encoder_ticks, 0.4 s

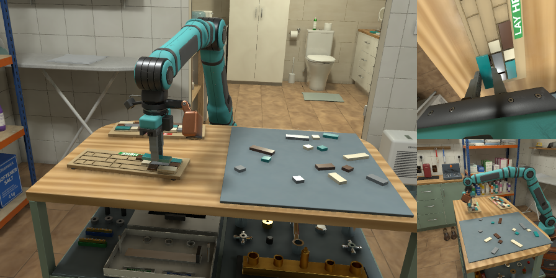R joints 30 25 74 0 81 -90, 795 -421 66, 0 0 -100, -87 49 0, 24. Camera 1755 -537 492, -90 25 -37, 26 97 2
2388,2335,2891,2051,2965,1021,24

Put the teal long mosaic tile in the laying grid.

2441,2341,2901,2050,2951,930,0
